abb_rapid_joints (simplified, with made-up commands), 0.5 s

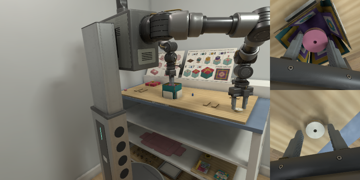R joints 86 53 -122 89 -55 -2 71, 483 -459 43, 0 0 -100, 82 -57 0, 53. L joints 91 0 -111 93 -68 -2 -35, 475 10 120, 2 -1 -100, -61 -79 0, 51. Torso joints 811. Base. Camera -465 -725 416, 59 76 -27, 78 -62 -8
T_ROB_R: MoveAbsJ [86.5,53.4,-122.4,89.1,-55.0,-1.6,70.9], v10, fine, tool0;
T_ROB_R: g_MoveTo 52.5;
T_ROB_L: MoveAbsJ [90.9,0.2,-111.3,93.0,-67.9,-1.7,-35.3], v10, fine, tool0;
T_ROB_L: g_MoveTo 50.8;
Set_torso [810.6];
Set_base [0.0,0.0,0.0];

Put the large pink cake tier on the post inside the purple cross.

T_ROB_R: MoveAbsJ [85.1,52.9,-122.3,87.9,-53.9,-1.8,70.4], v20, fine, tool0;
T_ROB_L: MoveAbsJ [85.9,-0.9,-114.4,88.5,-64.5,-5.2,-38.4], v100, fine, tool0;
T_ROB_L: g_MoveTo 36.3;
